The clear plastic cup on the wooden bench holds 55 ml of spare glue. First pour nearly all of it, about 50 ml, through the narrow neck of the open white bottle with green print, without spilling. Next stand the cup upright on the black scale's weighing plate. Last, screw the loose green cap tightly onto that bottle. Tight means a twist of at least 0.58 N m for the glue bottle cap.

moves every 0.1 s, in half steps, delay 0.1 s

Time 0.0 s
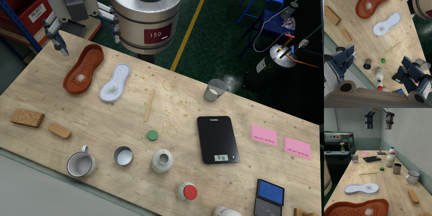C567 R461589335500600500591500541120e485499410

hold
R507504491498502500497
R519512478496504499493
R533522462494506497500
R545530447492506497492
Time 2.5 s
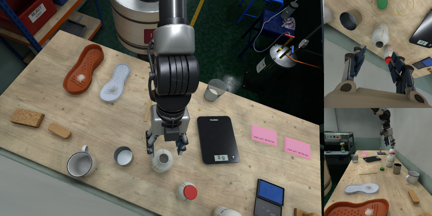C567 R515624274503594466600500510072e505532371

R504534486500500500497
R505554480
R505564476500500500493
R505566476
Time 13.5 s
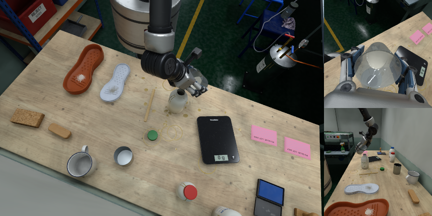C567 R547637340564572527540500408081e502527375

R500500500
hold
hold
R502504500503500490500
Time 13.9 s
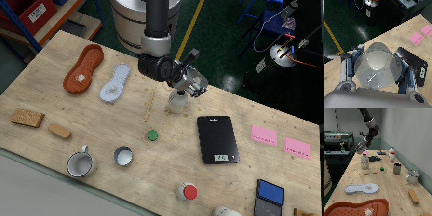C567 R547637340565571528540500408081e502528374

R506506503509500481500
R506510503512500473500
R506510501512500473500
R504510503512500473500
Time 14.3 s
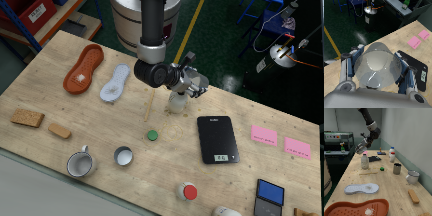C567 R548638340572562531540500408081e500533370

R504506503509500477500
R502504500509502479500
R502502500509502481500
R500502500506500483500
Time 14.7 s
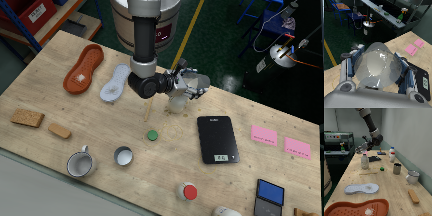C567 R548640340581546535540500408081e497543365

R500500500504500486500
R500500500503500490500
R500500500503500492500
R500500500503500494500
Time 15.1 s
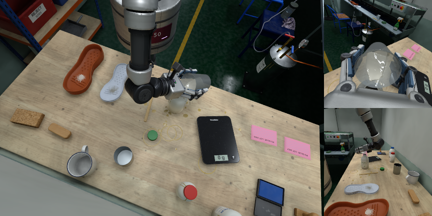C567 R548640340586536537539500408081e495549363

R500500500503500496500
R500500500503500496500
hold
R500500500501500496500
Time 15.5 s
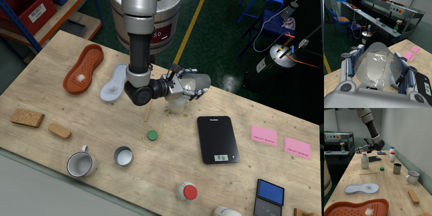C567 R548640340587533537540500408081e494551362

R500498500501500496500
R498498500503500496500
hold
R500500500503500496500
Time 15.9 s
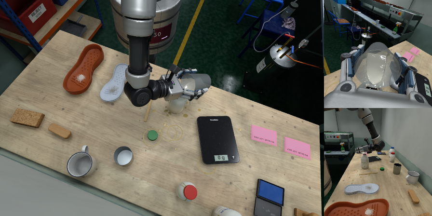C567 R548640340587531538540500408081e494552362

R500498500
R500498500501500496500
R498498500501500496500
hold
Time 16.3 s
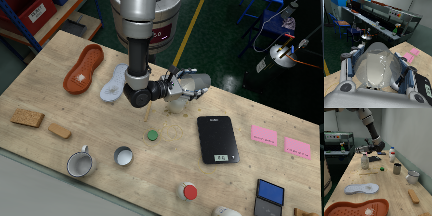C567 R548639340588528538540500408081e494553361

R498498500503500496500
hold
R500498500501500496500
R500498500501500496500
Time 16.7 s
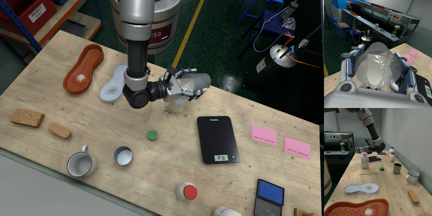C567 R548639340589526538540500408081e493554361

R500500500503500496500
hold
R500498500501500496500
R498496500501500496500
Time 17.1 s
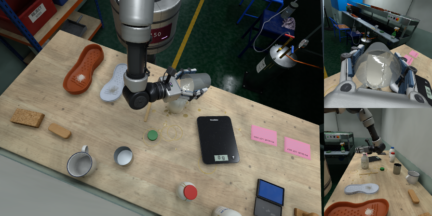C567 R548639340589523539540500408081e493556361

R498498500503500496500
hold
R500500500501500496500
R500498500501500496500
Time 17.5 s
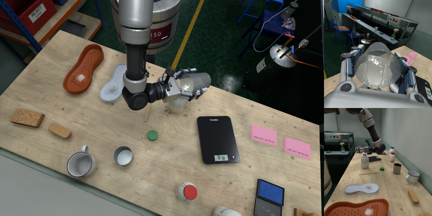C567 R548639340590521539540500408081e492557360

R498498500503500496500
R498498498503500496500
hold
R500500500501500496500
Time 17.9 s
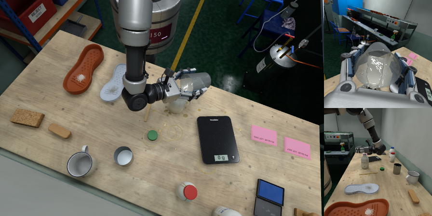C567 R547638340590518539540500408081e492558360

hold
R498498500503500496500
hold
R498498500501500496500
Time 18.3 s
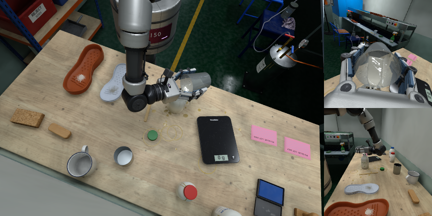C567 R547638340591516539540500408081e492559360

R500500500501500496500
R500500500
R498498500503500496500
hold
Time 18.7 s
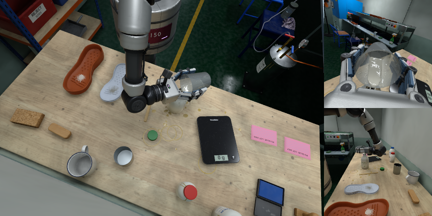C567 R547638340591514539540500408081e492561360

R498498500503500496500
R500498498503500496500
R498498500503500494500
R498498500503500492500
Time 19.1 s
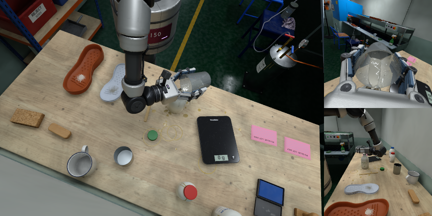C567 R547637340591510540540501408081e491563359

R498496500503502490500
R498496498504502488500
R496496499504500488500
R496496499506500489500
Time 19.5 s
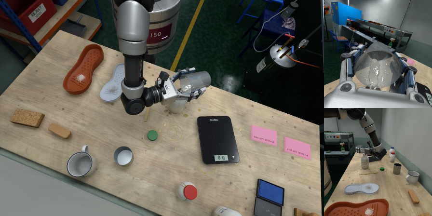C567 R546637339592504539539500408081e491565359

R498494498506500489500
R498496498504500488500
R498498500503500490500
R498498500
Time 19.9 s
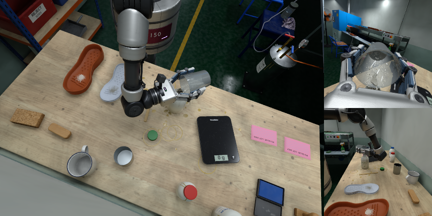C567 R546636339592494539539500408081e490571358

hold
hold
hold
hold
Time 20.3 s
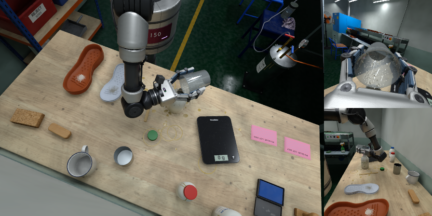C567 R546636339592493539539500408081e490571358

hold
hold
hold
hold
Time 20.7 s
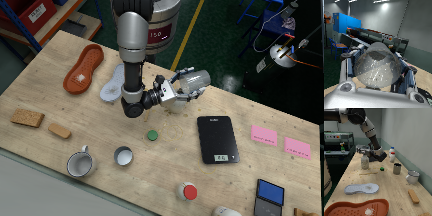C567 R546636339592493539539500408081e490571358

hold
hold
hold
R502490502497500508500
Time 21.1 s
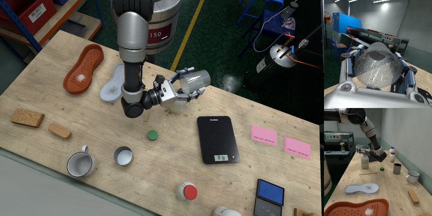C567 R546636339592493539539500408081e490571358

R506482503494500517500
R512482504486500532500
R513490506480498546500
R513494506477498555500
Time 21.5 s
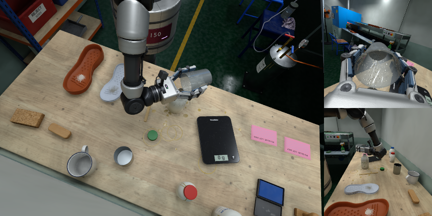C567 R547633340592510539539500408081e492555361

R513496506476500559500
R513494508474500563500
R513492506473500567500
R516494500473498567500
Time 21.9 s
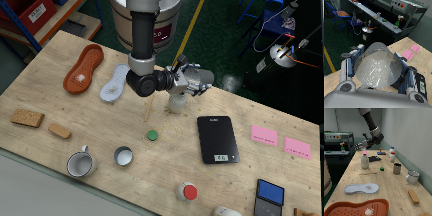C567 R550632341578553533539500408081e500530372

R522500489473496567500
R533518466474492563500
R546536443475488555500
R556550425476484545500
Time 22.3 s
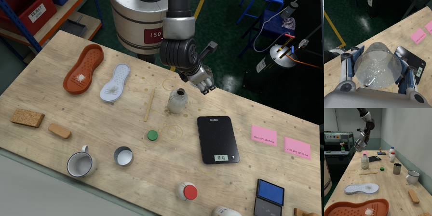C567 R554633339549584523542501409081e511521381

R559560415479482536500
R560564413482482530500
R558566415482484528500
R555566418482484528500
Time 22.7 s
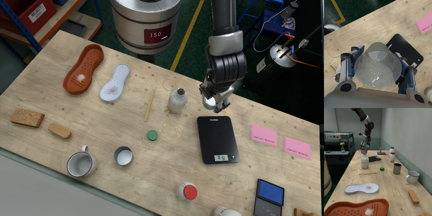C567 R566644323522597514552500415081e526534376

R550568428483486524500
R539574445486488518500
R525574463491492511500
R511564481495496505500
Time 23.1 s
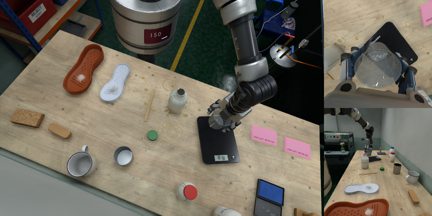C567 R577659307503600503561500421081e540562370

R501550494
R498536500
R498524502
hold
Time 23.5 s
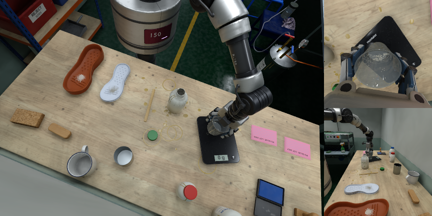C567 R578668306501600501562500422081e541569369

hold
R500500500
hold
hold
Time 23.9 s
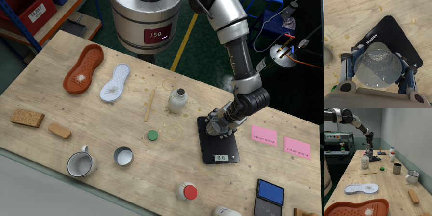C567 R578669306502600501562500422081e541569369

hold
hold
hold
hold
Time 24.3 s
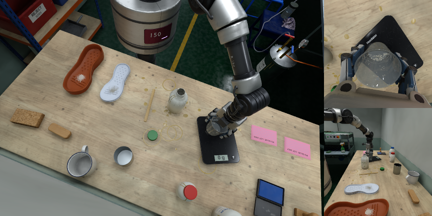C567 R578669306502600501562500422081e541569369

hold
hold
R500500500500500500523
hold
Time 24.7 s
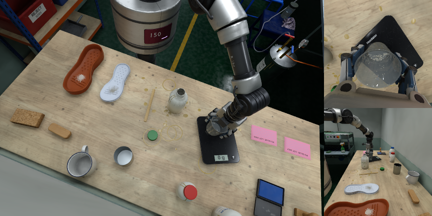C567 R578669306502600501562500422081e541569369

hold
hold
hold
hold
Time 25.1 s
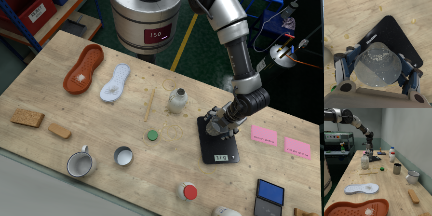C567 R578669306502600501562500422103e541569369

R500498500
R500486500
R500466500
R500436500498500502500
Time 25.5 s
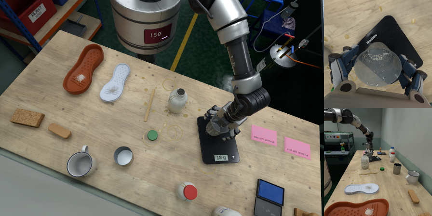C567 R578668306502600501562500422104e541568369

R496416501498498502497
R480408499500486502500
R456420496500468502491
R423454490500444502500
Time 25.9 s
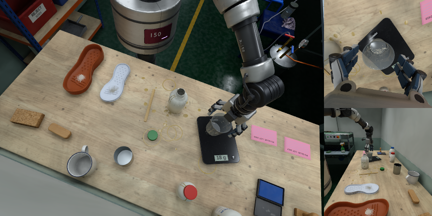C567 R575651306501600500567500426100e538552372

R397492489500424500492
R383518487502414500500
R383520485500412500491
R385520487500412502500
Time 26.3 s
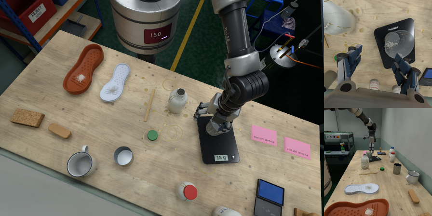C567 R558648303501600500593500462089e529546370

R386518489500412502490
R387518487500412502500
R385518487500412500491
R387520487500414500500
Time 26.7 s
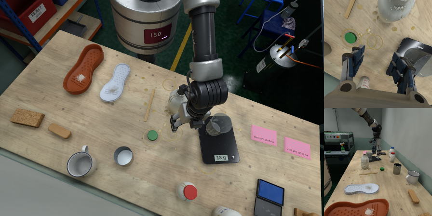C567 R531653300500600500595500531076e514544367

R388522489500416502495
R409532490500430502500
R431544491500446502500
R460548495500468500500
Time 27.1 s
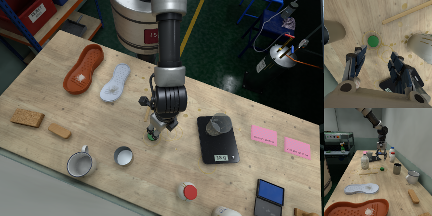C567 R513657298500600500569500572068e506546364

R486540498
R500524500
hold
hold
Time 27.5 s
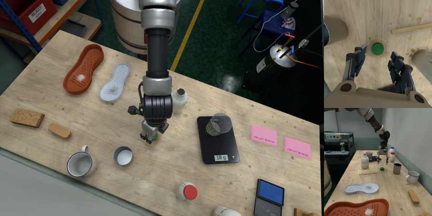C567 R507665297500600500558499581068e503551362

hold
R500516500
R500536500500500502497
R500560500
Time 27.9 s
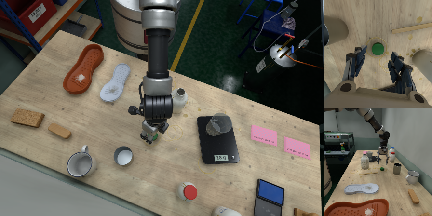C567 R508666297500600500558500581068e503552362

R500568500
R500562500
R500546500
R500524500
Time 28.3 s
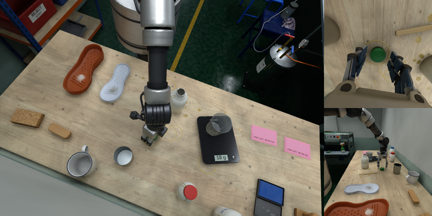C567 R507680297499600501558500581065e503563359

hold
hold
R500498500500500500460
R500500500500500500460
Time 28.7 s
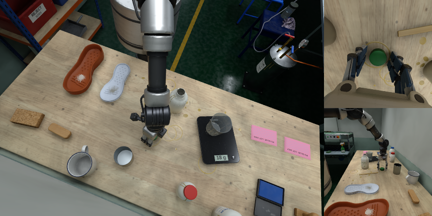C567 R507682297499600500558500581065e504564359

R500500500500500500460
R500500500500500500460
R500500500500500498460
R500500500500500500460
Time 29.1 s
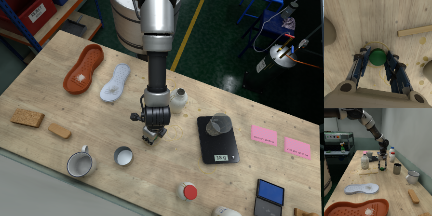C567 R507681297499600500558500581043e503564359

R498500500500500500490
R500500500500500500490
R500500500500500500490
hold
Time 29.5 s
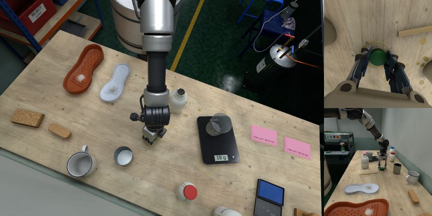C567 R507681297500600500558500581043e503564359

hold
hold
hold
R500484500
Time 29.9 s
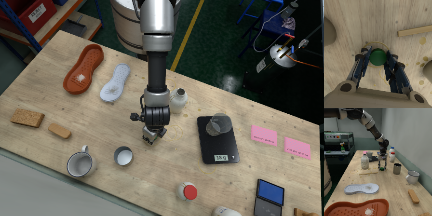C567 R507681297500600500558500581043e503564359

R500462500500498500500
R500434498500488500500
R500414500500476500500
R500396500500454500500
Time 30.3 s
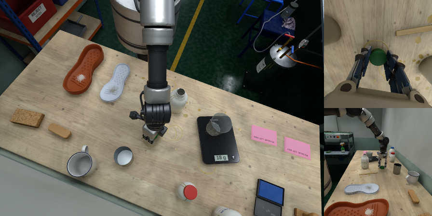C567 R507674297500600500556500583043e503558360

R503386506502432500500
R515390522502410500500
R529404542502398500500
R544428564500392500500
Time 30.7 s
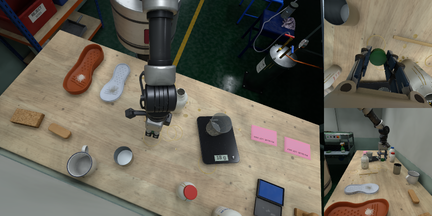C567 R508653298500600500515500599043e504542366

R552448577500392500500
R559462586502390500500
R561464589502390500500
R561468589502392500500
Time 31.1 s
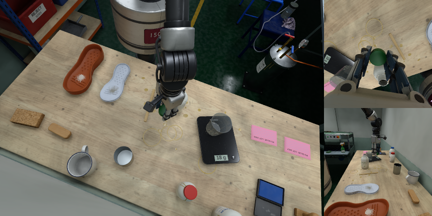C567 R520639316499600499435500576043e510521380

R560470584502398500500
R551474573502412500500
R541478560502428498500
R529484542502448498500
